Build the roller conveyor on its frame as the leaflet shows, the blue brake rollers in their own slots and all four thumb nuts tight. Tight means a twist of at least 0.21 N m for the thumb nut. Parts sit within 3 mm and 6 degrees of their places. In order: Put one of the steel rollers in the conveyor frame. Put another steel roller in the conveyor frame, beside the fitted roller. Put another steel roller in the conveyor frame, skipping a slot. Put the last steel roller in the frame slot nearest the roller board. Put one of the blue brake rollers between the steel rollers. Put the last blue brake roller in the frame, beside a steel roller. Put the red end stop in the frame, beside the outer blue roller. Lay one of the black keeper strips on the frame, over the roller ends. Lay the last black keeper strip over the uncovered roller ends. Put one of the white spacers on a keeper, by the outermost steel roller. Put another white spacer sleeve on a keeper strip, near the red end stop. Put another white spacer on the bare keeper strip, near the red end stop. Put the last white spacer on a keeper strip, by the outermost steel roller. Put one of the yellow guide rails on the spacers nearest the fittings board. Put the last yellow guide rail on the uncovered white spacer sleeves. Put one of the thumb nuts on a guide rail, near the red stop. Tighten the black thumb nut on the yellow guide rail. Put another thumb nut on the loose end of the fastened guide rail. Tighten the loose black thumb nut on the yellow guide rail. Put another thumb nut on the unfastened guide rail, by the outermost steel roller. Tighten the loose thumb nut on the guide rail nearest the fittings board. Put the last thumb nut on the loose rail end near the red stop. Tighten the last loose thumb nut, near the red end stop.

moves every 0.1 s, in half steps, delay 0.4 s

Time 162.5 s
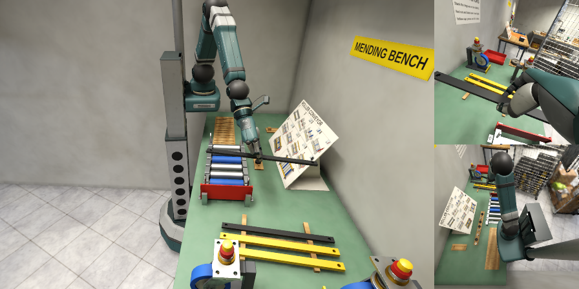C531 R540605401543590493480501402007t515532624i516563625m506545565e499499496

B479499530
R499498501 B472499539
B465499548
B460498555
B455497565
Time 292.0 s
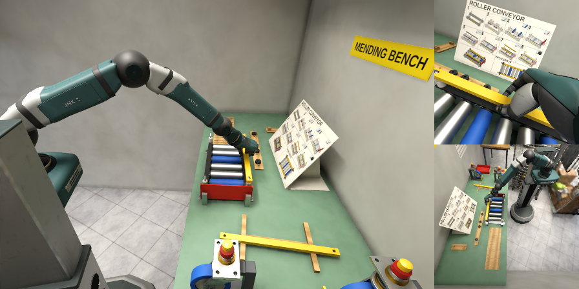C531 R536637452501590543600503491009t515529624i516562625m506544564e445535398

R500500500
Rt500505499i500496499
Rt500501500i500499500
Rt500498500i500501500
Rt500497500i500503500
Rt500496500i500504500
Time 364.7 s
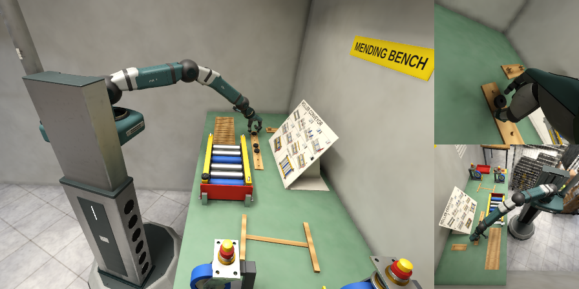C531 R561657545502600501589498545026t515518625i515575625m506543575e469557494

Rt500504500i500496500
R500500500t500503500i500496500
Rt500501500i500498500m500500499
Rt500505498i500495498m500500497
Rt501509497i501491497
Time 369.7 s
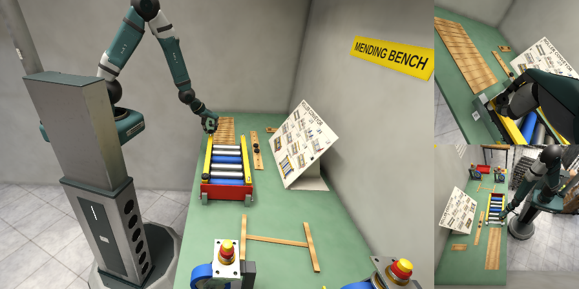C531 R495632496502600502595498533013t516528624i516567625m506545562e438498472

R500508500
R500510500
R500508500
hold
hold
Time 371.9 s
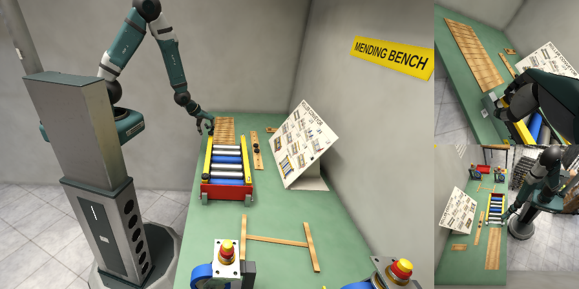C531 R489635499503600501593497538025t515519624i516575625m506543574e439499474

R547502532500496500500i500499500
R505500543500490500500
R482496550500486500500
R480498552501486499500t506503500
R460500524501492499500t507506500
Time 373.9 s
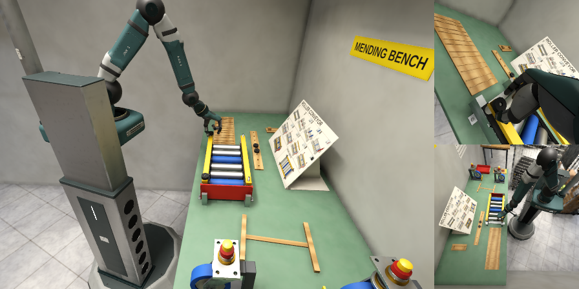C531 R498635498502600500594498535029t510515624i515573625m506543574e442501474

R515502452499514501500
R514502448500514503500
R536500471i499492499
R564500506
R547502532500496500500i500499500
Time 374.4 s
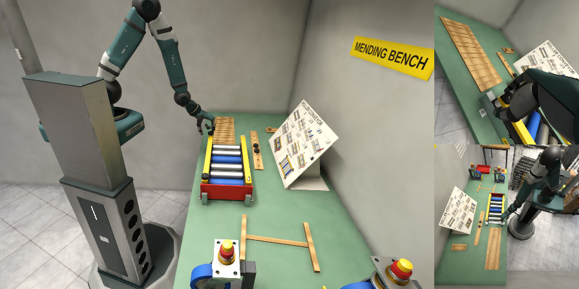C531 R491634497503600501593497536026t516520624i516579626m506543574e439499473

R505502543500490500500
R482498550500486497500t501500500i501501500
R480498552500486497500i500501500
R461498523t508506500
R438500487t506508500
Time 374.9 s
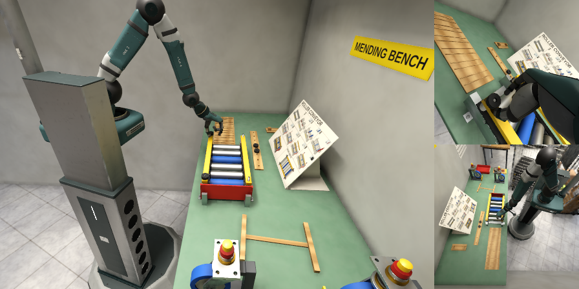C531 R500635493502600501595498530023t515520624i515573625m507543574e442501471

R457498464500506500500t501503500
R500498459500510500500t499500500
R517502454500514503500t498499500
R515502447500514503500i499494500
R538500470500510500500i499492500
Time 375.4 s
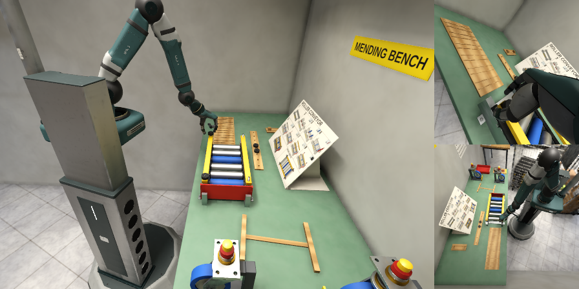C531 R492635500503600501592497539024t517520624i515574625m507543574e439499475

R564500506i500493500
R546502534500496500500i500499500
R503502541500490500500
R482498550500486500500i500502500
R480498552500486500500t506502500
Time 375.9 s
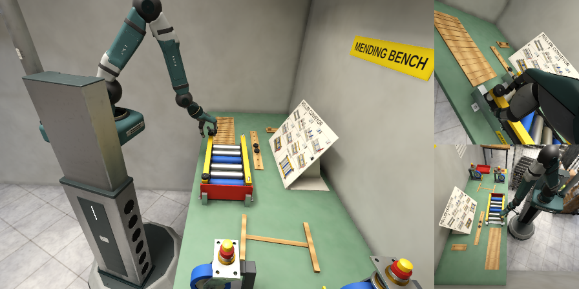C531 R494635491503600501595497530024t515520624i515574626m507543574e441499470

R463498525t508506500
R438500487t506507500
R457498464501504499500t501502500
R500498462501510499500t499500500
R519502474t498499500
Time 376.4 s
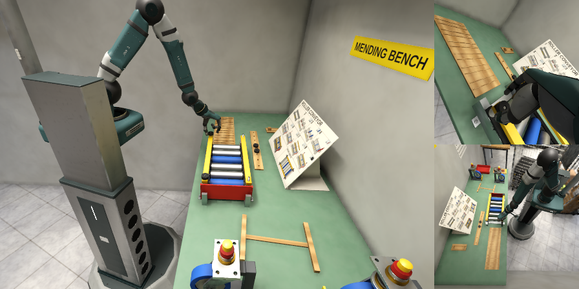C531 R497635501502600500593498537029t512514625i515574626m507543574e441501475

Ri499494499
Ri499494499
Ri500493499
R499500493499502501500i500491499
R498500474500506500500i500491499
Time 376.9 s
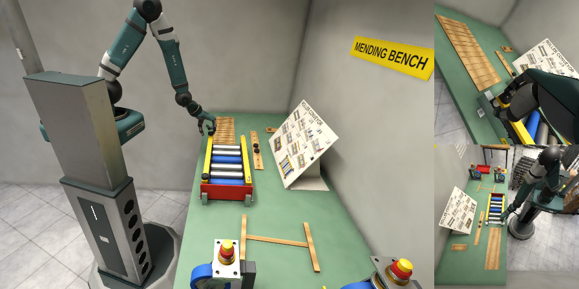C531 R492635497503600501594497535026t516520624i516578626m507543574e439499473

R504500460500510500500i500490499
R534500478i501489499
R565500507
R544500532500496500500i500502500
R502500542500490500500i500505501
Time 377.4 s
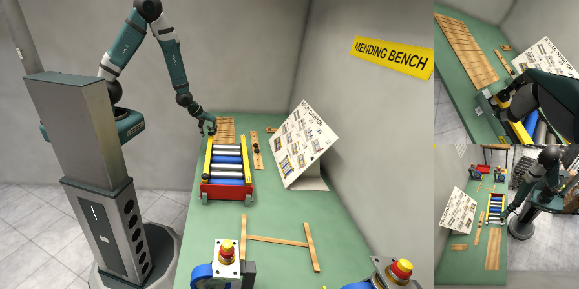C531 R492635494503600501594497533026t515520624i515578626m507543574e440499472

R482498550500486500500
R482498550500486500500t506502500
R461500526t508506500i500501500
R439500489t506508500
R458498462501506499500t501503500
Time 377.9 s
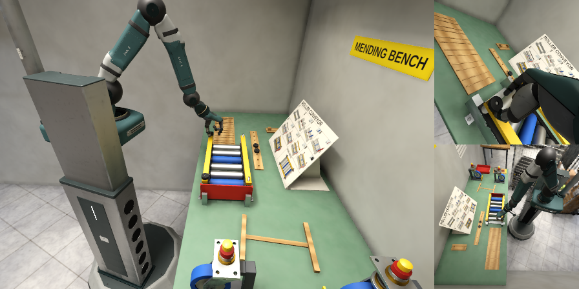C531 R500635495502600501595498532023t512519624i515570625m507543574e442501472

R498498458501510499500t499500500
R517502454500514500500t498499500
R514500448499514501500i499494499
R538500470i498492499
R564500506i499493499
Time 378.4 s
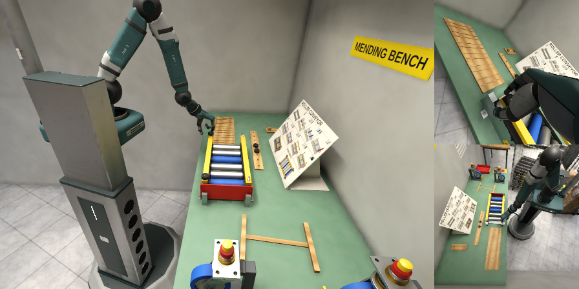C531 R490634499503600501593497538024t517521624i516576626m507543574e439499474

R547502532500496500500i500499500
R503500541500490500500
R480498549500486500500t501500500i500502500
R480498552501488499500t506502500i500501500
R463500525501492499500t508505500
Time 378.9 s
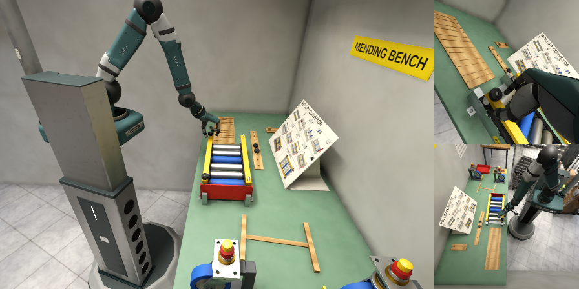C531 R499635492503600501595497530023t515520624i515573625m507543574e442500471

R439500489t505507499
R457498464500506500500t501503500
R498498458500512500500t499500500
R517502454499514501500
R514502448499514501500t499499500i499494499
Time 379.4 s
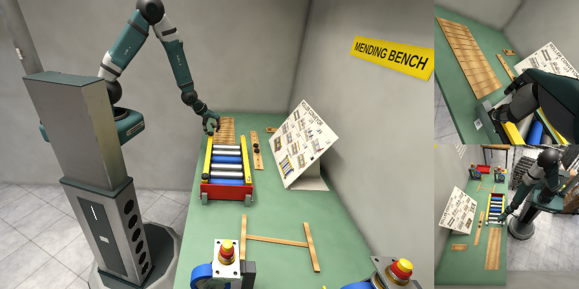C531 R495635502503600501592497539026t515518624i515574625m507543574e440500475

R536500471500510500500i499492499
R564500506500504500500i499493500
R547500532500496500500i500499500
R503500541500490500500i500501500
R482498550500486500500
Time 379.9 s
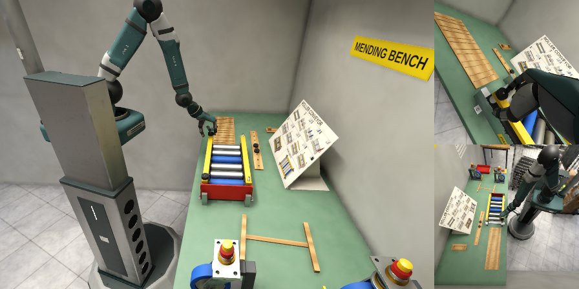C531 R493635492503600501595497531026t516520624i515578625m507543574e440499471

R480498552500486500500t506503500
R463500525t507506500
R438500487t505508500
R458498462501504499500t501502500
R500498459500510500500t499500500
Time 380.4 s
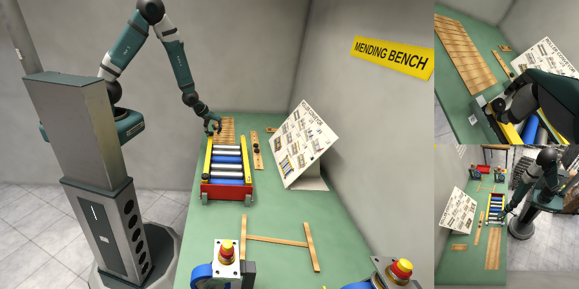C531 R498635498502600501594498535029t510515624i515573625m507543574e442501474

R517502454500514500500
R514500448500514500500
R535500470500510500500i499493500
R564500506i500493500
R547502532499496501500i500499500
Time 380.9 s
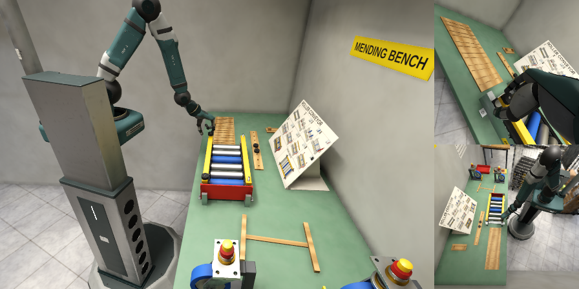C531 R491635497503600501593497536026t516520624i516579626m507543574e439499473

R505500543499490501500
R483496549499486499500t501500500i500502500
R480498552500486497500t506503500
R463500525t507506500
R438500487t505508500
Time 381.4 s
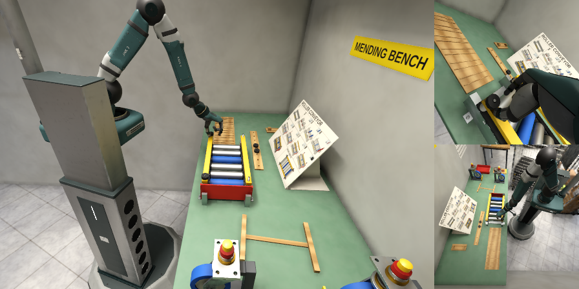C531 R501635494502600501595498531024t514519624i515572625m507543574e442501471

R457498464500506500500t501503500
R500498459500512500500t499500500
R517502454500514503500
R515502447499514501500i499493499
R536500471500510500500i499492499
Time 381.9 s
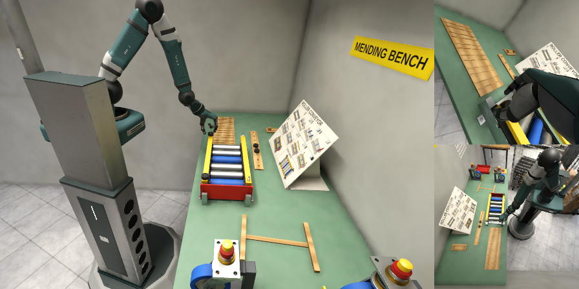C531 R492635501503600501592497539024t516520624i515574625m507543574e439499475

R564500506500504500500
R547500532500496500500i500499500
R503500541500490500500i501501500
R482498550500486497500
R480498552499486499500t506503500i500501500
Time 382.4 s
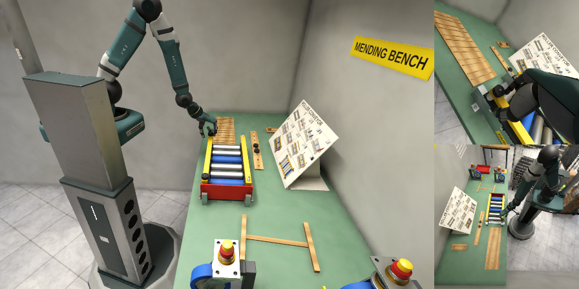C531 R494635491503600501595497530023t515520624i515574625m507543574e441499470

R461500526500492500500t509506500
R439500489t508508500
R458500462501506499500t502502500
R500498462500510500500t499500500
R518502475
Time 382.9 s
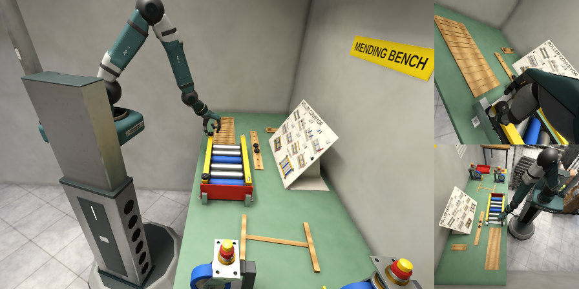C531 R497635501502600500593498538030t511514624i515573625m507543574e441501475

Rt498499500i498497500
hold
R500500492500502500500i498494500
R499500493499500499500i499492499
R501500475490492496500i499491499
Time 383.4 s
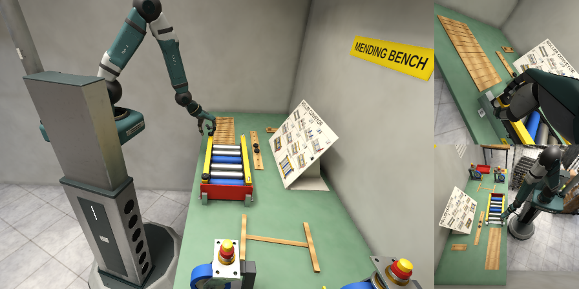C531 R491635497503600501593497535025t517520624i517577626m507543574e439499473

R508500462482482492500i500491499
R537500487478474491500i500490499
R564500524479468490500i501493499
R537502545482466490500i500501500
R488502545485466490500i500504500
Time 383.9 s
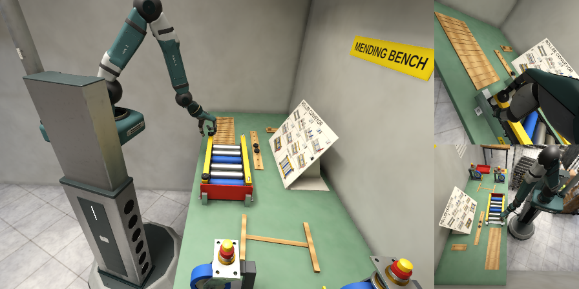C531 R493635494504600498593496537026t515520624i515579626m507543574e439499472

R461498546488466487500
R459498547489468488500t506502500
R467500523t507506500
R475500488499498499500t505507500
R491500470500506500500
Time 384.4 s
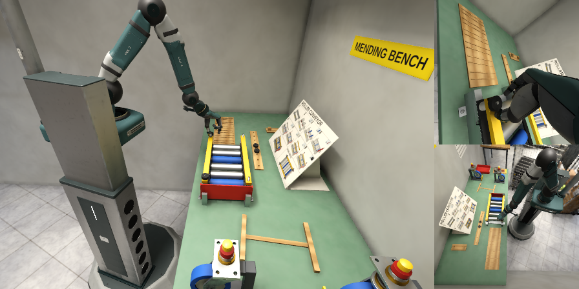C531 R501635497514598484581497558023t512519624i515570625m507543574e442501474

R505500473500506500500t499500500
R515500483500506500500
R514500486500506500500
hold
hold
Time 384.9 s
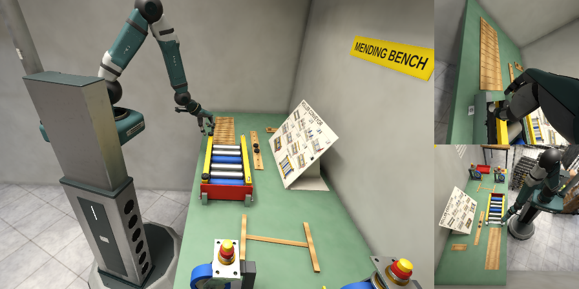C531 R492635500523595481571496570023t517521624i515573625m507543574e439500476

hold
Rt500505500i500496501
R501500499
Rt500505500i500495500
R501502501t500504500i500493500
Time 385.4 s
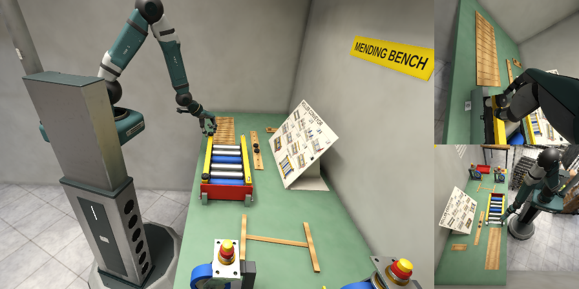C531 R495635497523595481573496568024t515520624i515573625m507543574e440500475

Rt500504500i500493500
R500500500t500501500i500499500
Rt501510498i502490497m500500499
Rt502520494i504480493m500500497
Rt503528489i505472488
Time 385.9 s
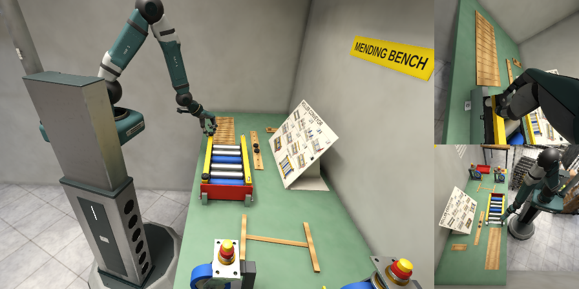C531 R495635497523595481573496568016t515525624i515569626m507543574e440500475

Rt503530488i505470487m500500497
Rm500500497
Rm500500497
R499498501501502501500m500500497
R500498500507510507500m500500497
R501498499512520510500
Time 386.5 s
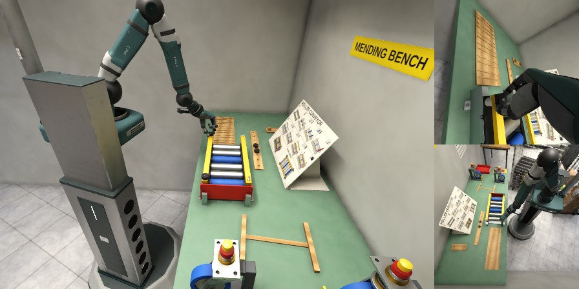C531 R495635496523595481573496568011t515528624i517565625m507543571e441500475

R501498499517526512500t505529488m500500497
R501498499518528513500
R503498497518528513500
R503498497518528510500t509529489m500501499
R502498496518528510500
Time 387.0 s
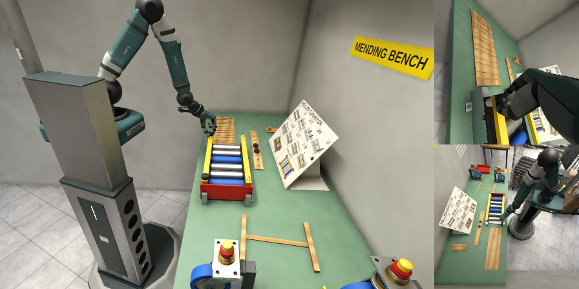C531 R495635497519597482577497564010t514529624i515565625m507543566e440500474

R502498496520528509500
R502498496518528508500t511530488m500501499
R502498496520528506500
R502500496520530506500
R500500494521530505500t513530488i505472488
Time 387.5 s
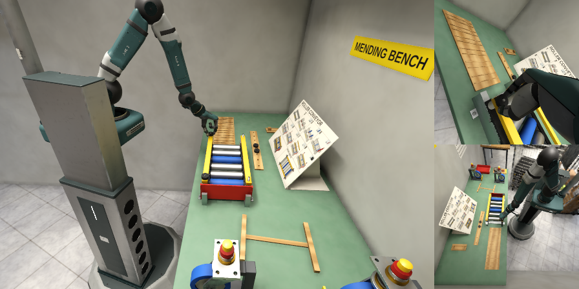C531 R495635497506600495590497543011t510529624i515564625m507544564e441500473

R499500496520528503500
R500500497520528503500
R500500497521528502500t515529488
R500500497523528501500
R499500496523528501500t517529488
